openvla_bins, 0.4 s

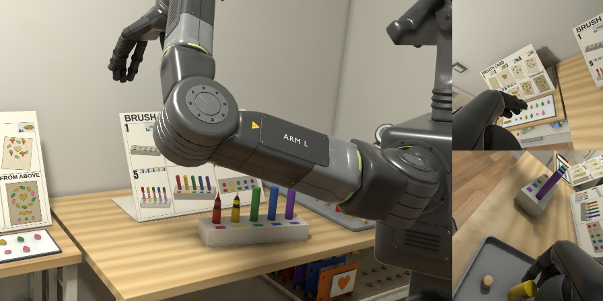R 368 159 1519, -8 97 25, -91 3 -41, 9, tips 15 28 125, 15 61 126, 7 43 74, -10 40 66, -21 39 59. L -141 -133 974, -8 97 25, 81 21 -55, 96, tips 15 12 123, 21 -106 124, 4 -106 125, -13 -107 122, -28 -104 102. Base. Camera 543, 8 -97 -25

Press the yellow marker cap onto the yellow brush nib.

122 106 119 127 134 129 0 129 139 124 130 118 124 128 128 125 128 128 125 129 128 126 128 128 128 128 128 128 255 128 128 128 128 128 128 128 128 128 128 128 128 128 128 128 128 128 128
